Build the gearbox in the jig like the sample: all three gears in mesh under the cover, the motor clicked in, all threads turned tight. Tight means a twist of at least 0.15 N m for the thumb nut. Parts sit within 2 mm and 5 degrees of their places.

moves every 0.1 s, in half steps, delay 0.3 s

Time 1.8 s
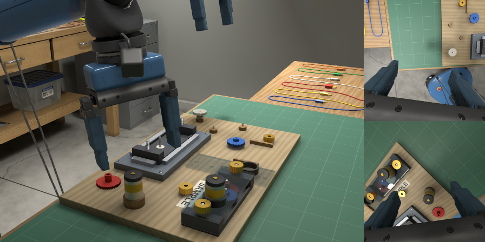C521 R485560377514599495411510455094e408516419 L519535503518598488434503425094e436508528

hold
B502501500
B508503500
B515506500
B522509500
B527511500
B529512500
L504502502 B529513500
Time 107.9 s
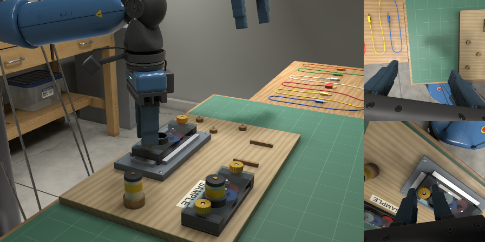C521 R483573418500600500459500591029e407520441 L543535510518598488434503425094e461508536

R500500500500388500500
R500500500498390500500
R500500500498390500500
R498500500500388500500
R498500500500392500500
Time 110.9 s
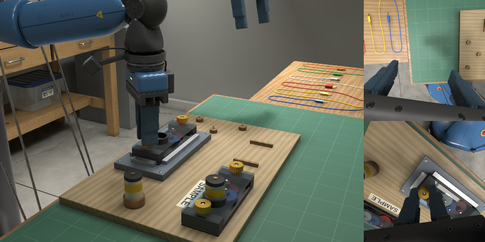C521 R483573418500600500474500597022e407520440 L543535510518598488434503425094e461508536

R500500500500606500500
R500500500500608500500
R500500500500606500500
R500500500500592500500
R500500500500576500510
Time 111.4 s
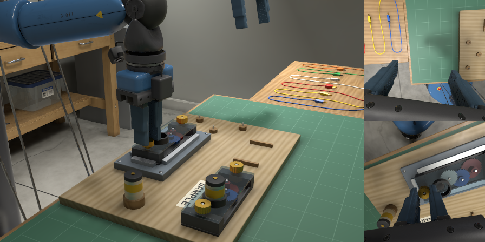C521 R483573418500600500568500573022e407520440 L543535510518598488434503425094e461508536

R500500500500546500508
R500500500500518500500
R500500500500506500500
hold
hold
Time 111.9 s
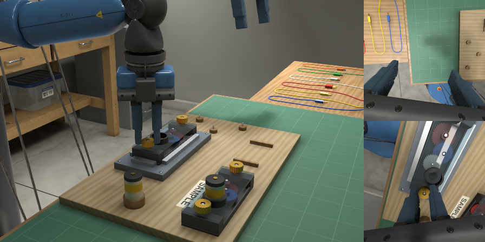C521 R483573418500600500600500506022e407520440 L543535510518598488434503425094e461508536

hold
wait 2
R500500492
R499500486
R499502488
R500504496500500500483
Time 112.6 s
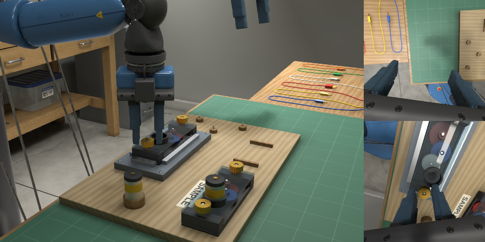C521 R484573418500600500600500503030e407520440 L543535510518598488434503425094e461508536

R500504500
hold
hold
hold
hold
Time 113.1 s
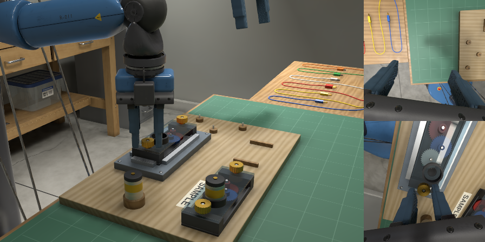C521 R483574416500600500600500503030e407520440 L543535510518598488434503425094e461508536

hold
hold
R498500498498504500500
R498500500498528500500
R496500500500554500500
R494500500500572500500
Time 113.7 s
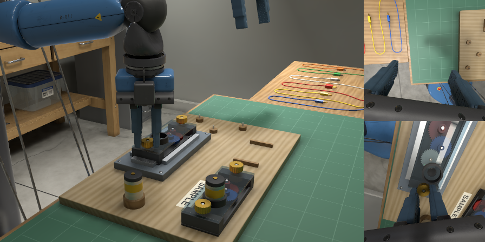C521 R483574416500600500600500503022e407520440 L543535510518598488434503425094e461508536

R494500500500580500500
R494500500500572500500
R496500502500560500500
R496500502500548500500
R498500502500538500500
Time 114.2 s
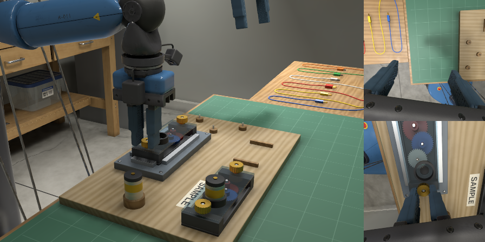C521 R483574417500600500589500454022e406520441 L543535510518598488434503425094e461508536

R498500500500522500500
hold
hold
hold
R500500500500512500500
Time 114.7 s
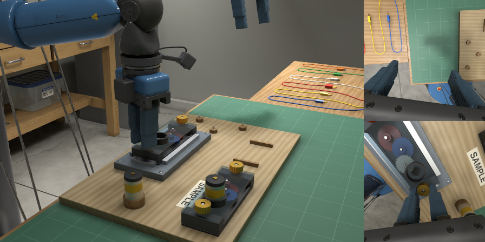C521 R482574417500600500564500423022e406520441 L543535510518598488434503425094e461508536

R498500502500524500500
R498500502500526500500
R498500502500522500500
R500500500500514500500
hold
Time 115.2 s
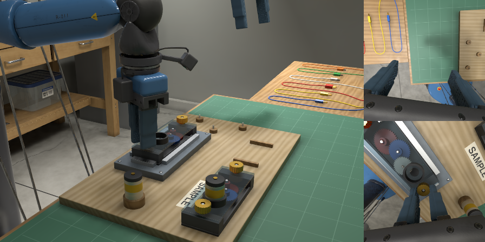C521 R482574417500600500556500417022e405520441 L543535510518598488434503425094e461508536

R500498500500504500500
hold
R500498500500502500510
R500498500500502500508
hold
hold
